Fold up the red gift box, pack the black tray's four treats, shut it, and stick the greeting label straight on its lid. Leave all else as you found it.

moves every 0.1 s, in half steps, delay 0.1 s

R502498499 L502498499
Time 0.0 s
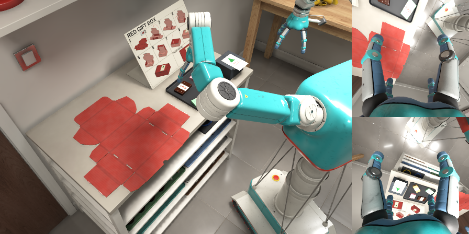C550 R615680502500600500411500455126t500427623i572500623m500572623r428500623e682639526 L514680454500600500589500545126t500573623i573500623m500427623r427500623e525642384

E490502
E465507
E432514
E405519
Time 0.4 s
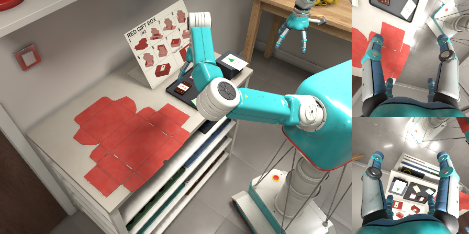C550 R615680502500600500411500455126t500427623i572500623m500572623r428500623e682639526 L514680454500600500589500545126t500573623i573500623m500427623r427500623e525642384

E395521
E405519
E434513
hold
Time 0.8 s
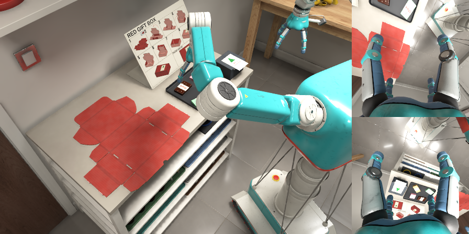C550 R615680502500600500411500455126t500427623i572500623m500572623r428500623e682639526 L514680454500600500589500545126t500573623i573500623m500427623r427500623e525642384

hold
hold
hold
hold
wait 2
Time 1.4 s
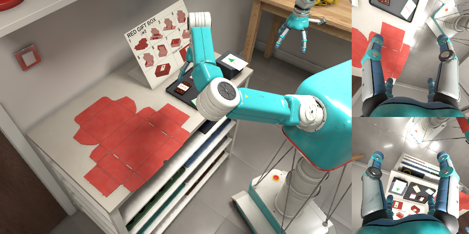C550 R615680502500600500411500455126t500427623i572500623m500572623r428500623e682639526 L514680454500600500589500545126t500573623i573500623m500427623r427500623e525642384

R501490498e491516509 L501490498e492508503
R501476498e480530517 L501474498e484512505
R499462497e475526514 L498464499e481504506
R501460498e477516511 L499460497e483496507
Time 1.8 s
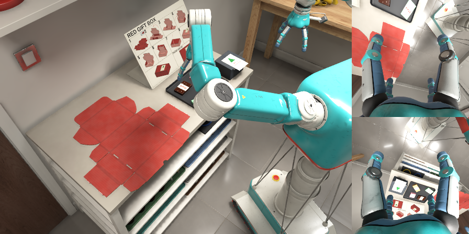C550 R615677502500600500411500455126t500427623i572500623m500572623r428500623e680642527 L514677454500600500589500545126t500573623i573500623m500427623r427500623e523643385

R501466498e479514505 L501466498e485498508
R501482498e483520503 L503480499e487512509
Re488520501 Le492516507
L500498500
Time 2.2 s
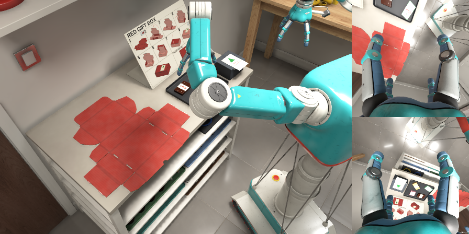C550 R615671502500600500410500455126t500427623i572500623m500572623r428500623e675646529 L514671454500600500589500545126t500573623i573500623m500427623r427500623e520644386

hold
hold
hold
B500500502
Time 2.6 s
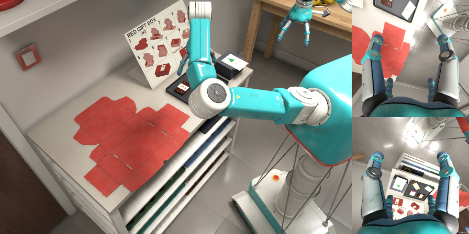C550 R615671502500600500410500455126t500427623i572500623m500572623r428500623e675647529 L514671454500600500589500545126t500573623i573500623m500427623r427500623e519645387

B501500506
B502500512
B503500519
B503501525
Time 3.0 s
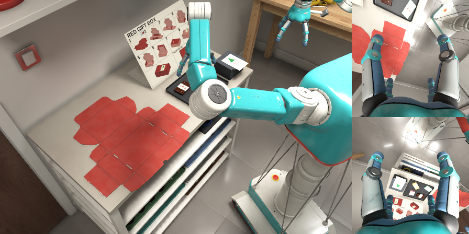C550 R613672502500600500411500454126t500427623i572500623m500572623r428500623e673647530 L514671452500600500588500547126t500573623i573500623m500427623r427500623e520645385

L500498496 B504502528
L500498496 B505503531
B506504535
B507505540
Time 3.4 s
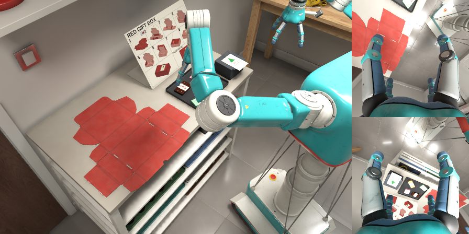C550 R606671499500600500416500445126t500427623i572500623m500572623r428500623e664647533 L512671440500600500583500555126t500573623i573500623m500427623r427500623e524645376

R498498499 B507506543
B508508544
B508510547
B509511549
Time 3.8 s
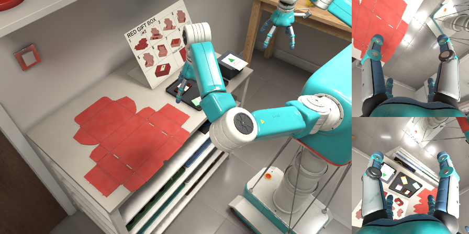C550 R594671494500600500426500433126t500427623i572500623m500572623r428500623e647647536 L511671421500600500574500568126t500573623i573500623m500427623r427500623e532645360

B509513551
B509515553
L499498498 B509517553
B510520554
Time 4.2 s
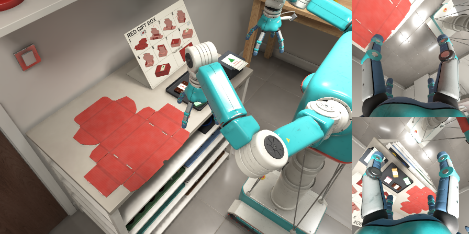C550 R580671485500600500441500419126t500427623i572500623m500572623r428500623e625647537 L513671396500600500558500581126t500573623i573500623m500427623r427500623e547645341

B511522555
L500498500 B511524556
R499498498 B512527558
R501498497 B514529559
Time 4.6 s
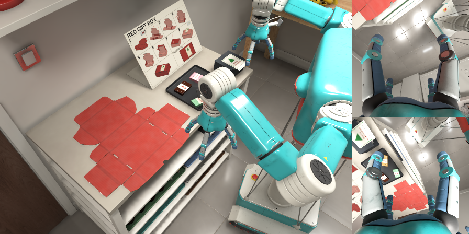C550 R567671472500600500461500408126t500427623i572500623m500572623r428500623e599647533 L523671370500600500538500592126t500573623i573500623m500427623r427500623e568645324

B516532561
B517534563
L500498498 B519536564
B519538564
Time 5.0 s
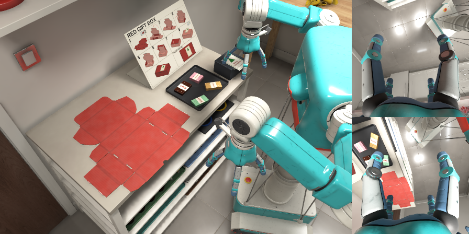C550 R557671455500600500485500401126t500427623i572500623m500572623r428500623e573647521 L539671345499600500514500599126t500573623i573500623m500427623r427500623e593645312

B519540564
B519542564
B519544563
R500498498 B518546562
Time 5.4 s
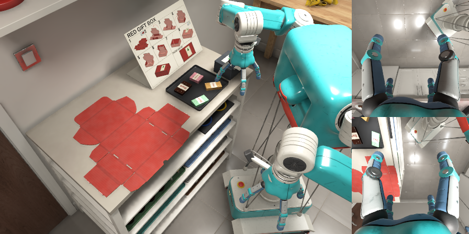C550 R549671435500600500510500401126t500427623i572500623m500572623r428500623e548647503 L559671324499600500489500599126t500573623i573500623m500427623r427500623e620645306

B517548561
B517551559
B516553557
B515555555
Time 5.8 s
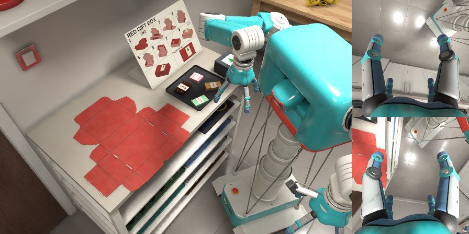C550 R546671417500600500531500405126t500427623i572500623m500572623r428500623e527647480 L579671311499600500468500595126t500573623i573500623m500427623r427500623e647645307

B514557553
B514559550
B513561547
B512563544
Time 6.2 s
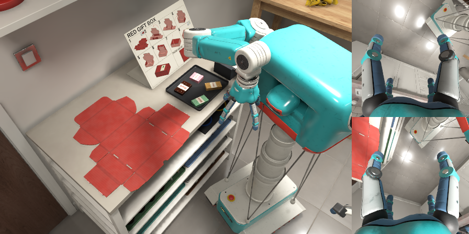C550 R546671396500600500554500416126t500427623i572500623m500572623r428500623e514647456 L605671301500600500446500584126t500573623i573500623m500427623r427500623e669645313

B511565541
B509567536
B508569532
L500498500 B507571527
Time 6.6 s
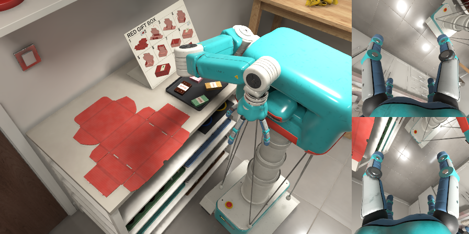C550 R549671380500600500568500427126t500427623i572500623m500572623r428500623e507647433 L625671298500600500431500572126t500573623i573500623m500427623r427500623e686645322

B506573524
B505574519
B504576514
B502577509
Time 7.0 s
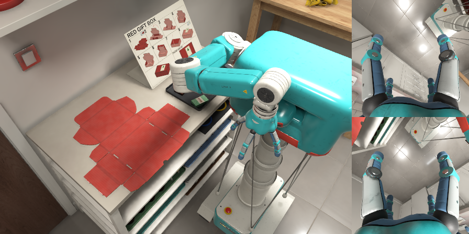C550 R553671371500600500576500436126t500427623i572500623m500572623r428500623e504647415 L637671298500600500423500564126t500573623i573500623m500427623r427500623e696645330

B501578504
L502496503 B501579499
L501496502 B501580494
B501580496
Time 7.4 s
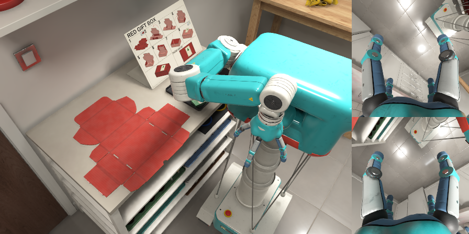C550 R555672366500600500580500440126t500427623i572500623m500572623r428500623e504647407 L643671298500600500420500559126t500573623i573500623m500427623r427500623e701645335

B499579516
B504578525
L508498504 B515579525
L504500499 B532579495
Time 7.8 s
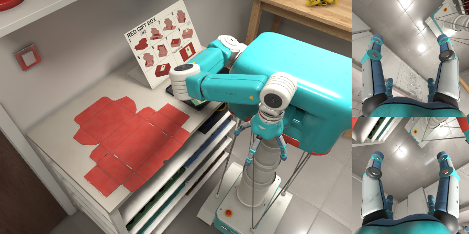C550 R556671367500600500581500441126t500427623i572500623m500572623r428500623e505647407 L645671299500600500419500558126t500573623i573500623m500427623r427500623e702645335

L485504486 B542577477
B548576476
R501496504 B555575475
L509496506 B562574475
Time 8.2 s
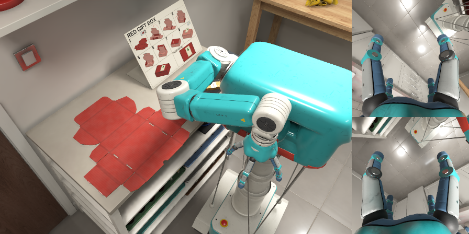C550 R548672348500600500583500444126t500427623i572500623m500572623r428500623e497647390 L639671284500600500417500556126t500573623i573500623m500427623r427500623e697645325

B567572475
B570571475
B570570475
B568569475
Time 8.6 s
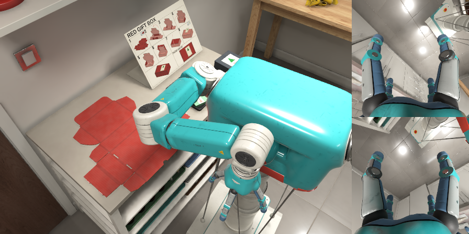C550 R532672326500600500583500444126t500427623i572500623m500572623r428500623e482647369 L624671262500600500417500556126t500573623i573500623m500427623r427500623e682645303

L503496505 B563568475
B556567475
B548566474
B538566474
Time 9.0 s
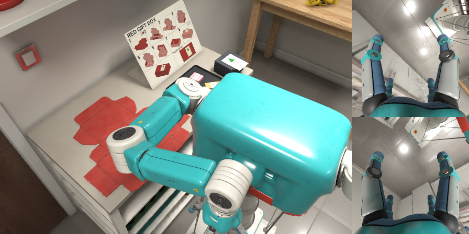C550 R519672307500600500583500444126t500427623i572500623m500572623r428500623e468647348 L611671243500600500417500556126t500573623i573500623m500427623r427500623e668645283

B526566474
B515565474
B509565471
B507565474
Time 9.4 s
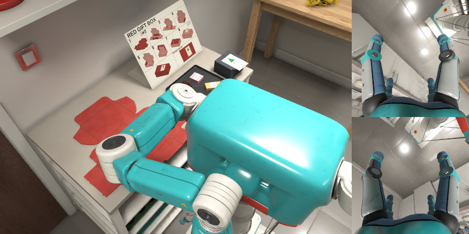C550 R514671303500600500581500441126t500427623i572500623m500572623r428500623e463647342 L603671235500600500419500558126t500573623i573500623m500427623r427500623e662645274

B506563488
B507563485
B508563468
B509563451
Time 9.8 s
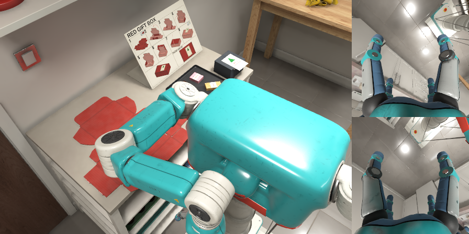C550 R512672303500600500579500439126t500427623i572500623m500572623r428500623e461647346 L599671233500600500420500560126t500573623i573500623m500427623r427500623e657645269

L494498502 B509562438
R496500498 B509561431
B509560427
R500498503 L500496500 B508558424
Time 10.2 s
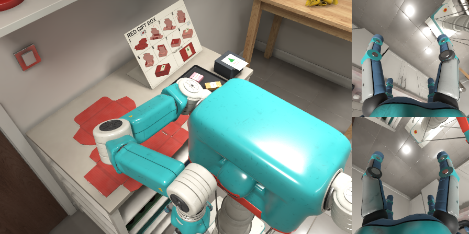C550 R503672307500600500572500430126t500427623i572500623m500572623r428500623e458647354 L582671228500600500428500569126t500573623i573500623m500427623r427500623e645645257

B508557416
L496498502500502500500 B507555413
B507553407
B506550401
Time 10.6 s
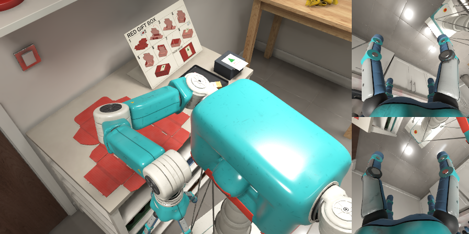C550 R492672315500600500559500419126t500427623i572500623m500572623r428500623e455647368 L556671224499600500441500581126t500573623i573500623m500427623r427500623e624645242

L497498501 B505548397
B505545396
B505541402
B505538400
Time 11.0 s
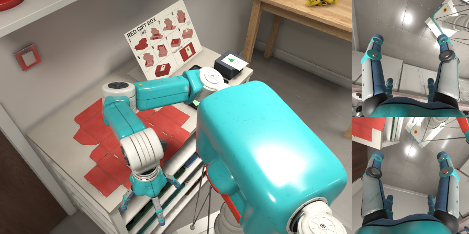C550 R479672330500600500538500408126t500427623i572500623m500572623r428500623e456647389 L519671226500600500462500592126t500573623i573500623m500427623r427500623e591645227

R499498502 B506535398
B507532400
B508529397
L500498500 B509526395
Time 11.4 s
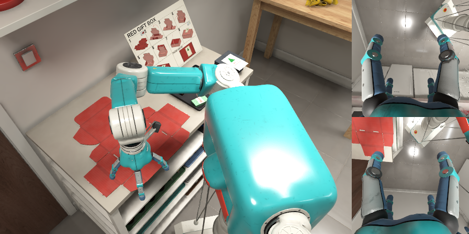C550 R470672348500600500514500401126t500427623i572500623m500572623r428500623e463647410 L484671237499600500486500599126t500573623i573500623m500427623r427500623e554645221

B509523397
B510520397
B511517402
R500498500 L502498500 B511514405
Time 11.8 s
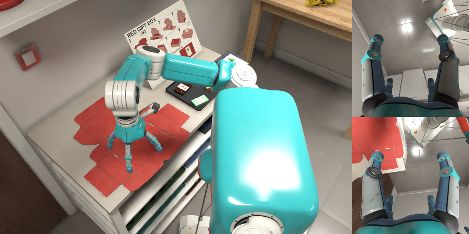C550 R466672365500600500492500400126t500427623i572500623m500572623r428500623e474647430 L454671254499600500509500600126t500573623i573500623m500427623r427500623e514645224

B511511405
B512508411
B513506418
B513503422
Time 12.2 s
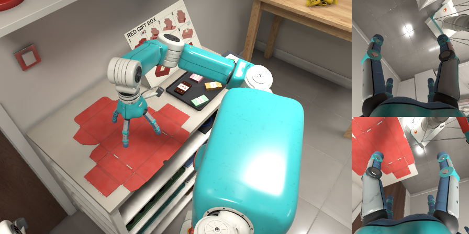C550 R465672387500600500465500406126t500427623i572500623m500572623r428500623e489647446 L424671284500600500535500594126t500573623i573500623m500427623r427500623e478645236

B512501426
B512499432
L502498499 B511497440
L501498497 B510495446
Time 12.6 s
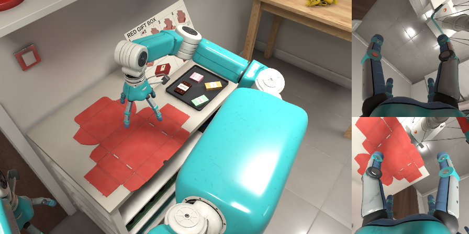C550 R468672404500600500447500415126t500427623i572500623m500572623r428500623e503647457 L407671311500600500553500585126t500573623i573500623m500427623r427500623e449645253

B509493454
B508492462
B506490470
B505489477
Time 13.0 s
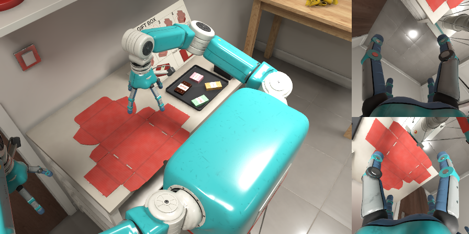C550 R471672416500600500435500424126t500427623i572500623m500572623r428500623e515647463 L397671332500600500565500576126t500573623i573500623m500427623r427500623e429645270

R502496496 L503496495 B504488482
B503487486
R503496494 L503496494 B501486489
L503498497500498500500
